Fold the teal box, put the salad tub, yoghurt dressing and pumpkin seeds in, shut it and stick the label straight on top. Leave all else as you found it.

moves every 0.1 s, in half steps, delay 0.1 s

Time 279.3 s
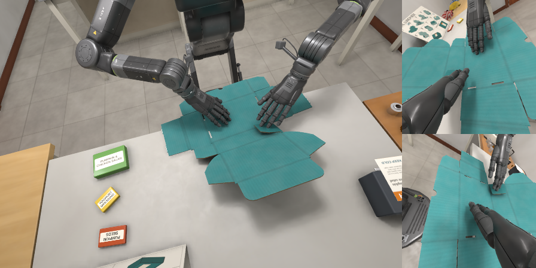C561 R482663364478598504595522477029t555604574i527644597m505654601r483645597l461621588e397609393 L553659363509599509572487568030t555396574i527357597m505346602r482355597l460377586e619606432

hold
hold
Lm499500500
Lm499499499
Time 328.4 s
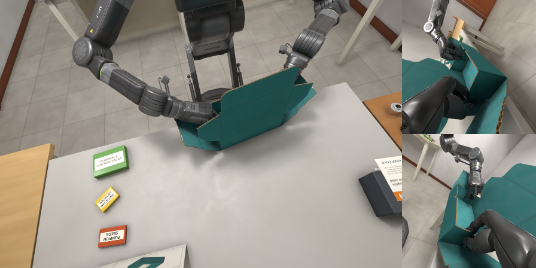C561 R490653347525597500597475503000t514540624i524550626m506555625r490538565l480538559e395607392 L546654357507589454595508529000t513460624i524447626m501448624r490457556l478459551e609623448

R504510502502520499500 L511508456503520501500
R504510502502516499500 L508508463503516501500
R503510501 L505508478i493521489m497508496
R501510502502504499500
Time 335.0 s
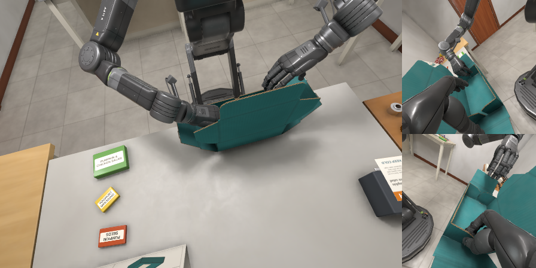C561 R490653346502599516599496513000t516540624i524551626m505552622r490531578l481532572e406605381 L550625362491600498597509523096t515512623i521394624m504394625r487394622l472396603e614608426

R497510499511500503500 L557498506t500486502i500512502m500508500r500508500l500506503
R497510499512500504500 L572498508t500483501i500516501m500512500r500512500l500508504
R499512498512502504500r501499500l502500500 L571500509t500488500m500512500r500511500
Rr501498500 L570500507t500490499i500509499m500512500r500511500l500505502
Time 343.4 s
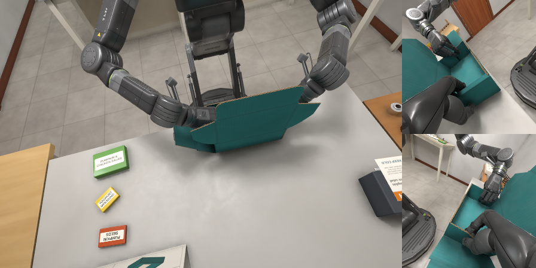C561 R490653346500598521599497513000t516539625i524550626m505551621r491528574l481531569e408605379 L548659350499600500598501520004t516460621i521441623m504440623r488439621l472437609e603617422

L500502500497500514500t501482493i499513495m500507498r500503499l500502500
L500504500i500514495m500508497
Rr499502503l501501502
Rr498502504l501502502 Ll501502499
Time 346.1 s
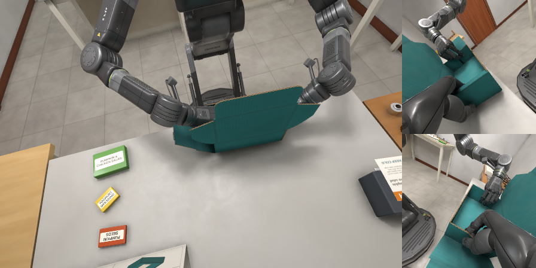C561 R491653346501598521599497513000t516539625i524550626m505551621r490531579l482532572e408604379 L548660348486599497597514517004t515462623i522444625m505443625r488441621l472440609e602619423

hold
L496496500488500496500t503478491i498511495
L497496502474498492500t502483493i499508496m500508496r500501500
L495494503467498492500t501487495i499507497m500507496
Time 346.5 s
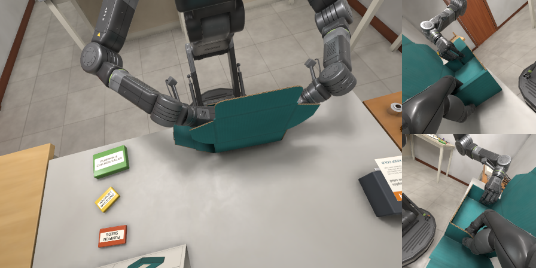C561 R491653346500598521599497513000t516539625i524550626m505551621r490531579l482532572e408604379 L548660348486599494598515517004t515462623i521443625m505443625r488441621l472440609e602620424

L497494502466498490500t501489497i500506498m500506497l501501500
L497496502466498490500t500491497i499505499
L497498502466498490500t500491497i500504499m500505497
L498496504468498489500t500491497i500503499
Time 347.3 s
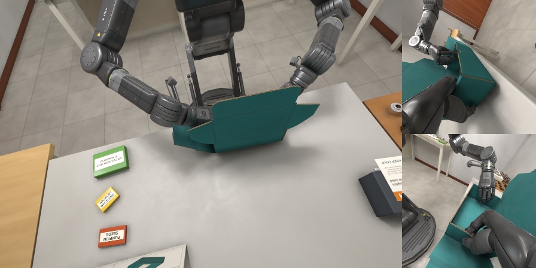C561 R490653346501598521599497513000t516539625i524550626m505550621r490531579l482532572e408604379 L548658348501587450599507514006t515464624i521444624m505443624r488441621l473440609e607623440

L498500501471498490500i500501500m500504498
L498506501480500493500
L501514502t499491497i500503499m500505498
L503518501
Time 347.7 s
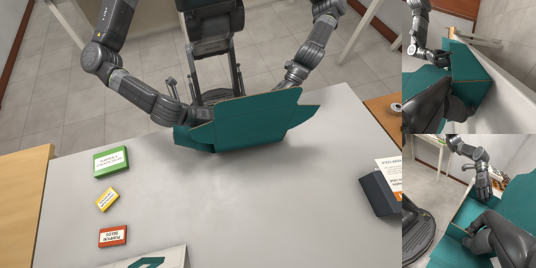C561 R491653346501598521599497513000t516539625i524550626m505550621r490531579l482532572e408605379 L548659348507575434599503514006t516464624i521443625m505443624r488442621l472440609e607625447

L503524501
L503524501
Rr501499498l501500500 Lt501488497i499503499m500501501
Rr502498496
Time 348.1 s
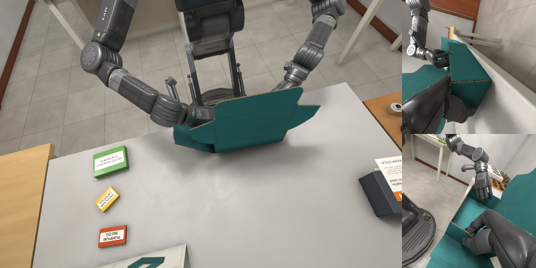C561 R490653346501598521599497513000t516539625i524550626m505550621r490531579l481532572e409604379 L548659348507575434599503514006t515465624i521444625m504444624r488442621l472440609e607625447

Rr503498495l500501499 L503522501
Rr503498495
Rr500500498l500502502
Rr498501502l501502503 L504520495
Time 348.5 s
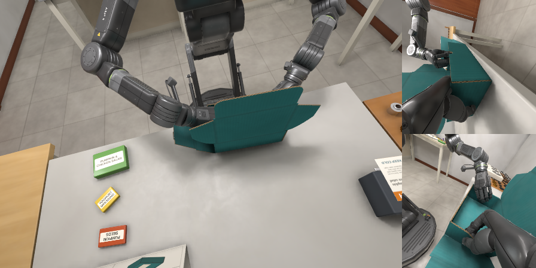C561 R490653346500598521599497513000t516539625i524550626m505550621r493529575l481532571e409605379 L548659348507575435599503514005t515464624i520444625m504443625r488442621l472440609e607625447

L505520492496506500500
Rr499501503l501499501 L505538492
Rl502498501 L506552494
L506538499498502497500t501489496m500502499
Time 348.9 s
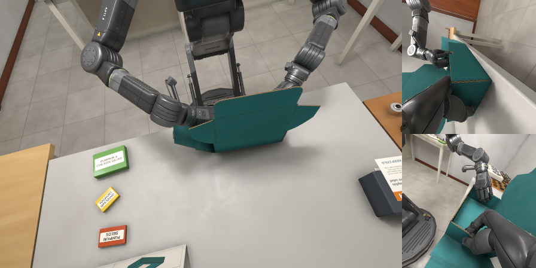C561 R490653346501598521599497513000t517539625i524551626m505550621r492530577l482533572e409605379 L548659347506575434599504513006t515464625i520444625m504443625r488442621l472440609e607624446

Rl502498501 L506520499
R501502495500500500500r499501499l501499501 L500502493498500501500
Rr498501499l500501501
R501502497 L500504496495500503500
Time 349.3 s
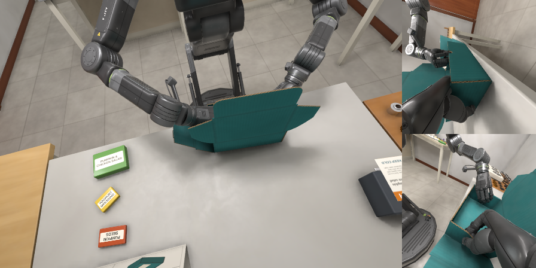C561 R490653346500598521599497513000t517539625i524551626m505550621r492530578l483530572e408605379 L548660347507577436599502513006t514464624i520444625m504443625r488442621l472440609e607624445

Rr499500500l500503500
Rl500503500
Rl500503501
hold
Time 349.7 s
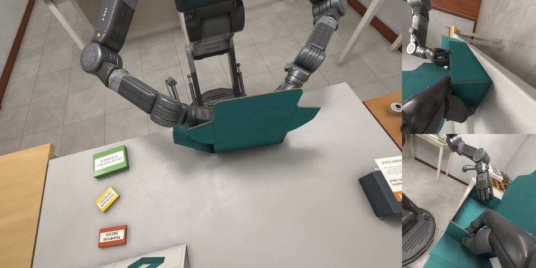C561 R490653346501598520599497513000t517539625i524551626m505550621r491531578l481532571e408605379 L548659346506576435599504514006t515464624i520444625m504443625r488442621l472440609e607625445

Rl502501503
R498506504505500501500l503500502 L502510503497502499500t501489497
R496510509508500502500 L506520506495504499500
R495514510508500502500r500500499l500498500 L507524508493506497500
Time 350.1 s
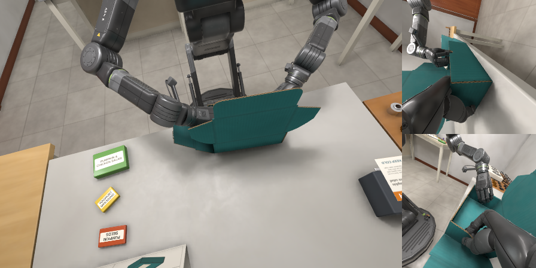C561 R490653346501598521599497513000t517539625i524551626m505550621r491530579l482534572e408605379 L548659346506575435599504514006t515464624i520444625m504443625r488442621l472440609e607625446

R496514509507500503500r501500497l499497501
Rr501501497
Rr500502497l500498503
Rl500501503
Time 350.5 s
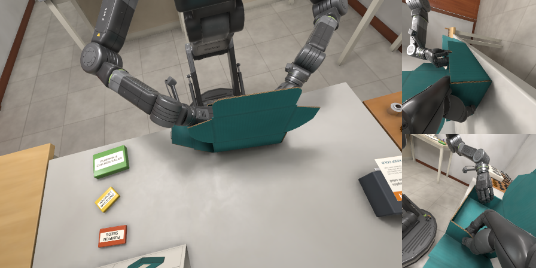C561 R490653347500597522599497513000t517539625i524551626m505550621r492530577l481530571e409605379 L548660346506575434599503513006t514464624i520444625m504443625r488442621l472440609e607624445

Rr499501500l501503504
R496510505t504517494i498491497m500492495l500501501 L506522506t501495498i500502499m500501499
R498504504t501500500i500501500m500499500r500499500l500500499 L506516506t501500500i500501500m500501500
R498498504t500499500m500501500 L506512506t500501500i500499500m500499500r500499500l500499500
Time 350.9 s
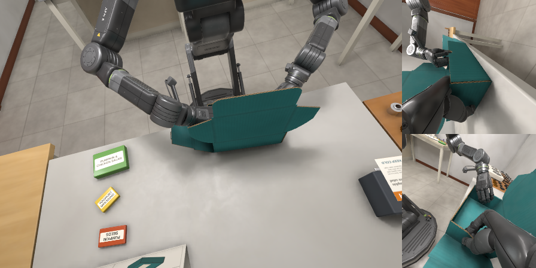C561 R490653347500597522599497513000t517539625i524551626m506550621r491532576l482531572e408605379 L548660346506575434599503513006t514464624i520443625m504442625r488441621l472440609e607624445

R498490504t500498500i499501500m499501500 L506504506t500502500i500498500m500498500r500498500l500498500
R498472501t500498500i499501500m500502500 L506500506501504502500t500502500i500498500m500497500r500497500l500497500
R500444500t500498500i499502500m500502500r500500499 L506494506515508502500t500503500i500497500m500497500r500497500l500496500
R500424500t499493500i499511499m500511502r500503497l500503495 L503490505525512503500t500506500i500493500m500494500r500494500l500494500
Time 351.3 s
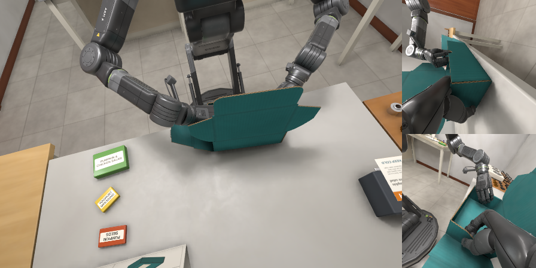C561 R490651347499597524599497513002t517536625i524555627m506553622r491531576l481530571e408604379 L548659347505576435599503512010t514466624i520441625m504440626r488440621l472438609e608624445

R498420501t499488499i499513497m500521502r499504495l499504493 L501486502530514503500i500493500r500496500
R496430500493502497500t498490499i500516498m500518502r499505494l499505493 L499486503533514504500t501504500m500497500
R491452501484504493500i500508499m500508501r499506494l499505494 L498484501534512503500i501499500r500499501
R485468502475504489500t499498500i501503501m500499501l500503497 L497484502534512503500
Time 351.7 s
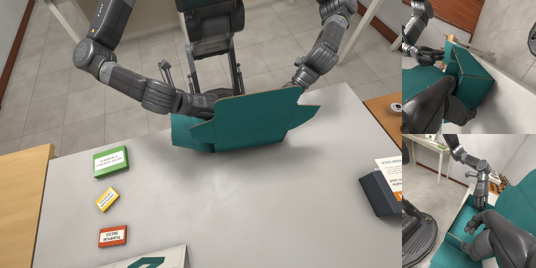C561 R490636347500597523599497512027t516526624i523567624m506571624r491535571l480534564e406599377 L549658348499588452600503503022t514471624i520433625m504435626r488435621l472432609e610619437

R481480504469504488500i500499501m500496501l500502499 L498486504533512501500i500502500
R486486504473504490500l500501500e458490527 L499488503526508501500i500501500
Ri500499500m500499500r500501499 L499492503513504502500
Rl500501499
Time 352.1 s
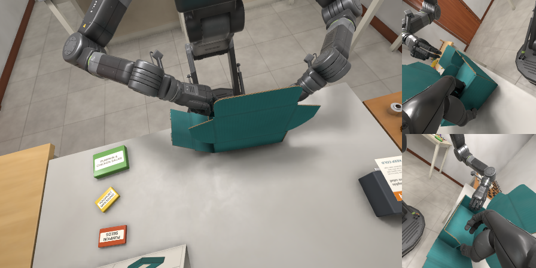C561 R487631346508600503599492510030t515524624i523570625m506569625r490539567l479537561e397597382 L548655349494596473600505497022t515472624i521435625m504435626r487434622l472432609e608616426

L501500502
R501498502 L500500500500500500500
Rl500501499
L499498503
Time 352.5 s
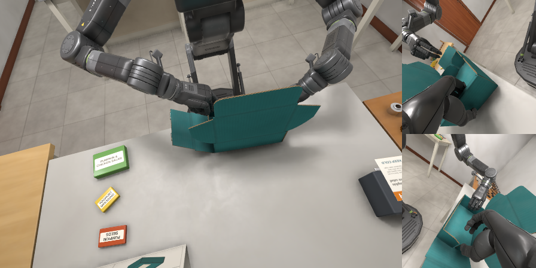C561 R487631346508600502599492510030t515524624i524570625m506569625r490540566l479538560e397596382 L548655349494597475600506496022t515472624i521435625m504435626r487434622l472432609e607616426

R499498503
hold
R500498507 L503498505
R498498508
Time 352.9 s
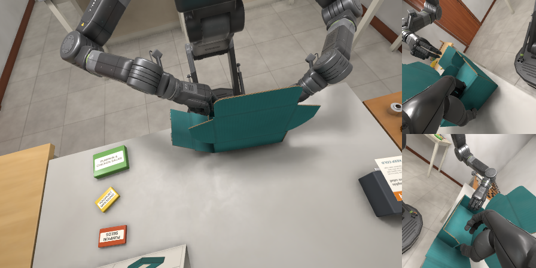C561 R487631346508600502599492510030t515524624i524570625m506569625r490540566l479539560e397596382 L548655349494597475600506496022t515472624i521435625m504435626r487434622l472432609e607616426

L501498506
hold
hold
hold
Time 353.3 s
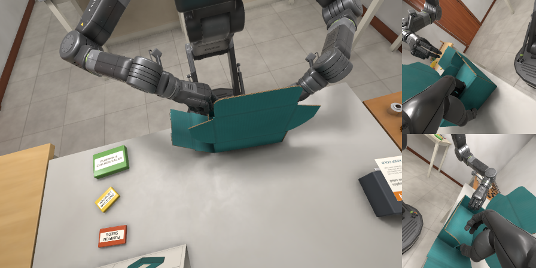C561 R486631347508600502599492510030t515524624i524570625m506569625r490540566l479539560e396596383 L548655350494597475600506496022t515472624i521435625m504435626r487434622l472432609e608616427

Rt500499500i500501500
Rt500493501i500509502m500505501r500500503l500500501
Rt500480502i499520502m500517502r499501523l501497511
Rt500473501i498531500m499527502r496524549l499507536
Rt500473499i497524498m498529500r496557551l495538547
Rt500481497i498515497r498559532l491565531
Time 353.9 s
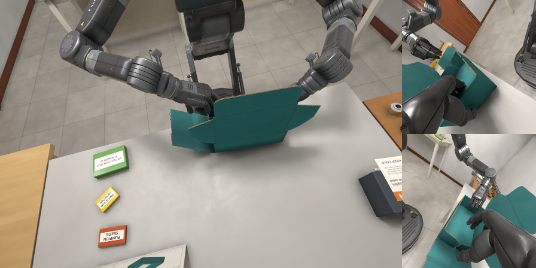C561 R486631347508600502599492510076t515502626i522596627m505590628r489548603l480538584e396596383 L548655350494597475600506496022t515472624i521435625m504435626r487434622l472432609e608616427

Ri499506498m499512498r500543508l493554509
Rr501519499l498532493
Rr500509499l501511495
R488498500t500506501i500495501m500496499r500495499l501495502 L499498503500498500500t500495500i500504500m500506500r500506500l500505500
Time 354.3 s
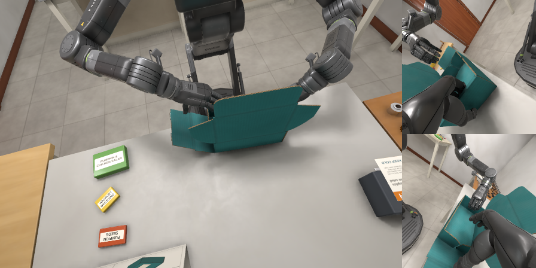C561 R486631347508600502599492510096t515489623i521604625m504606626r487604622l472599605e396596383 L548655350494597475600506496022t515472624i521435625m504435626r487434622l472432609e608616427

R463498492t500512502i500489501m500489500r500490499l500490504 L500498507500496500500
R441498487t500515501i500489500m500489500r500490499l500493503 L500498507500496500500i500505500m500506500r500506500l500505500
R431500486t500512500m500488500r500490500l500495502 Lt500496500i500505500m500506500r500506500l500505500
R431500486499498498500t500509500i500493499m500489500r500487500l500492501 Lt500496500i500505500m500506500r500506500l500505500
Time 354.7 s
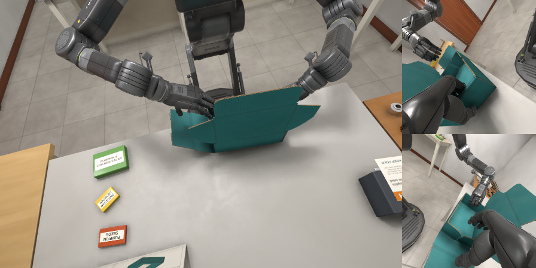C561 R478631345508600502599492510077t515501625i521592626m504596626r487595621l472593608e392595385 L548655350494597475600506498012t515467624i521439625m504441626r487440622l472437609e608616428

R432500485t500511500i500489500m500488500r500487500l500490502 L501498502t500496500i500505500m500506499r500506500l500505500
R434498484500498500500t500511500i500488500m500488500r500489500 Lt499500500i500505500m500501499r500506499l500505500
R433500486t500501500i500499500m500500499r500498500l500499500 Lt501489496i500505498m500503498l500505500
R433500486t501511499i500495500m500497500r500497500l500497500 Lt502477491i499510496m500506497r500502500
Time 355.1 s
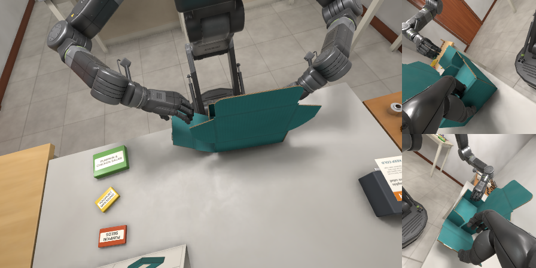C561 R464631341509600502599491511052t515514625i521581625m504581626r487580621l472583609e386592391 L548655350494597475600506498007t515466625i521443626m504445626r487447622l472444609e608616428

R433500486t500501500i500496500m500496500r500498500l500497500 Lt504467484i499514493m500509496r501504498
R438504486500498500500t500503500i500495500m500495500l500496500 Lt504469486i499515493r501505498
R442514488t500501500i500499500m500499500 Li499516493m501510496r501506497l500501500
R451528492t500514498i500494499m500498499e488492512 Lt503471486r501505498
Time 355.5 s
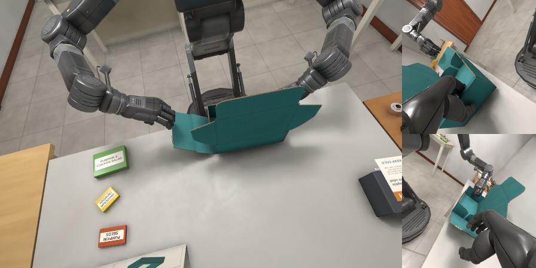C561 R450632338509600502599491512046t515517625i521578625m504579625r487578622l472580609e382590395 L548655351494597475600506498003t516463624i522443625m503446625r487447622l472447609e608616428

R460542496t499500500i500499500m500498500 Li498517493m501510495l500501500
R476552498t500497500
R492560502
R504552502
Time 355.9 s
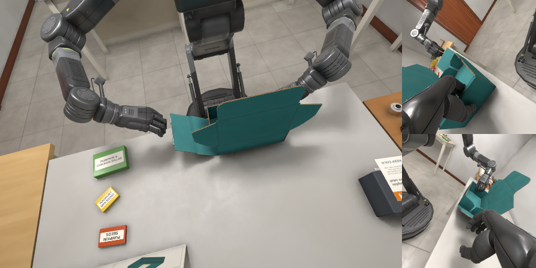C561 R443642337509600502599491512042t515519624i521576625m504577625r487578622l472579609e380590397 L548655351494597475600505498003t516463624i521443625m503446625r488448622l473448609e608616428

R505528501
R503506501
hold
hold
R517490485499494503500
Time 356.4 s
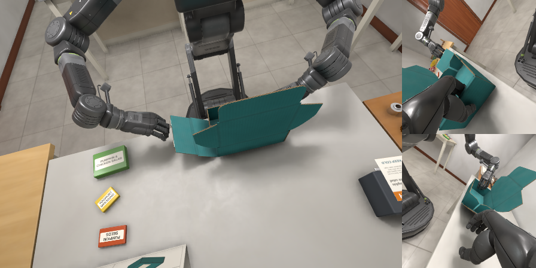C561 R444647337509600502599491512044t515517624i521577625m504577625r487578622l472579609e382593397 L548655350494597475600505498003t516463624i521443625m503446625r488448622l473448609e608616428

R533482469499490503500
R543474467499490503500 Lt501471486i499518492
R543470479499492503500
R544464492499494505500
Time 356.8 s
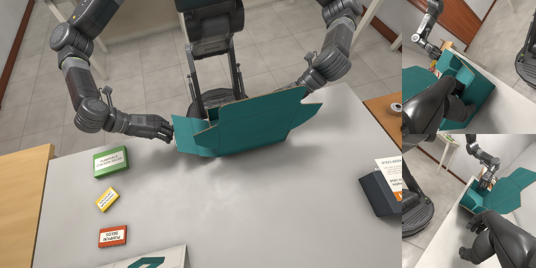C561 R449645332507600503598492517044t515517624i521577625m504577625r487578622l472579609e387594391 L548655350494597475600505498003t516463624i522443626m503446625r488449622l473448609e608616428

R546460503498498508500
R548458511497500511500
R549460512497500514500
R552462513496500516500
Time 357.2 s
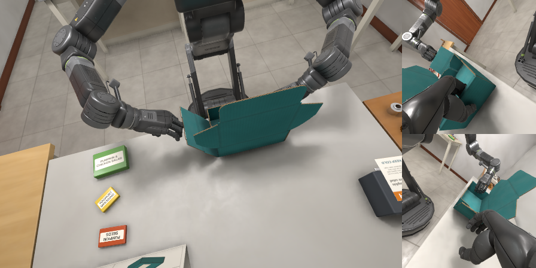C561 R458637331502600502598498520044t515517624i521577625m504577625r487578622l472579609e391593386 L548655350494597475600506498003t517463624i524443626m503446625r488449621l473448609e608616428

R554466512496500516500
R557472513497500518500
R558474514497500518500e538484463
R559478513495500519500
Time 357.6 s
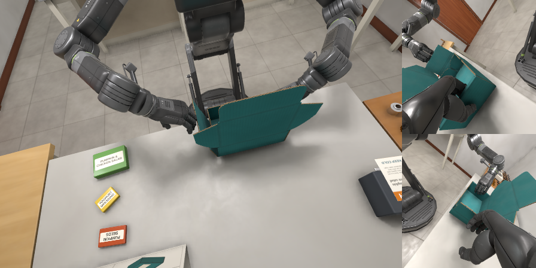C561 R468631333490599499598510520044t515517624i521577625m504577625r487578622l472579609e397591380 L548655350494597475600506498003t517463624i524443625m503446625r488449621l473448609e608616428

R559482513495500519500
R560488515498498515500 Lt499471486i496518491r500503499
R560490515497498511500
R557494513499500503500
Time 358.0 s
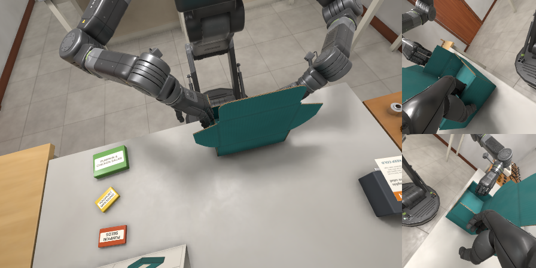C561 R480627336477597497595523520044t515517624i521577625m504576625r487578622l472579609e407589372 L548655350494597475600506498003t517463624i524443625m503446625r488449622l473448609e608616428

R552500513501500495500
R538508510503500482500m499502500
R526516508504500472500 L497498502500500500500
R513524506507502465500 L497498502
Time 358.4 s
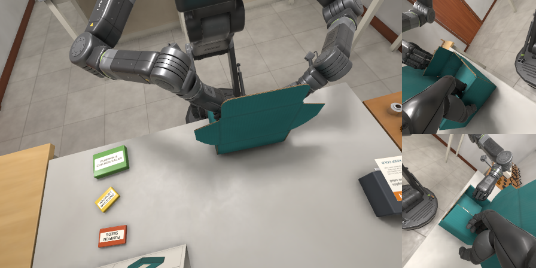C561 R491628338480598497596520520043t515517624i521577625m504575625r487578622l472579609e413591370 L549655350494597475600506498003t517464624i525444625m503447625r488449622l473448609e608616428

R508528505508500463500m500504501
R505534504507500461500
R504540502507500461500
R501538502508502463500m500503501 Lt498470486i495518492r501504498
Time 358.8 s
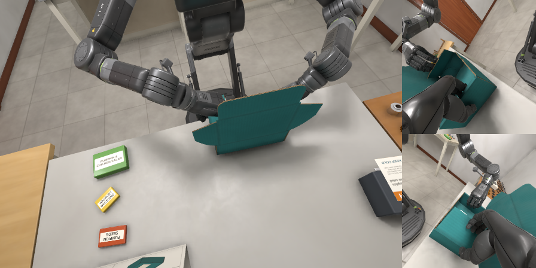C561 R494633339506600502598494520044t515517624i521576625m504577625r487578622l472579609e408599376 L548655351494597475600505499003t517464624i525444625m503447625r487449622l473448609e608616428

R497536502508500463500
R494532501508500463500m500501500
R494530501507500465500 Li500516493m502510494
R497526502m501499500
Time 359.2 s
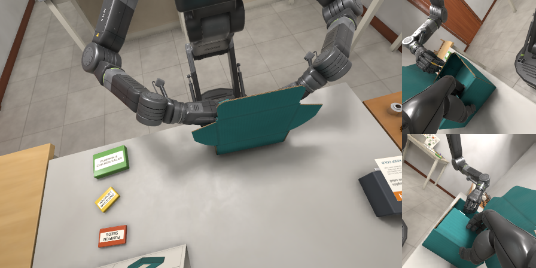C561 R495640339533594508592466518046t515517624i521577625m503580626r487578622l472579609e406608384 L548656351494597475600505498003t515463624i518444625m503446625r488448622l473448609e608616428

R502522503499500503500m501498500
R507520503496500524500m501497500e503484482 Lm500509495
R509518504493498535500m500496500e506472471
R508514505493498539500m500496500
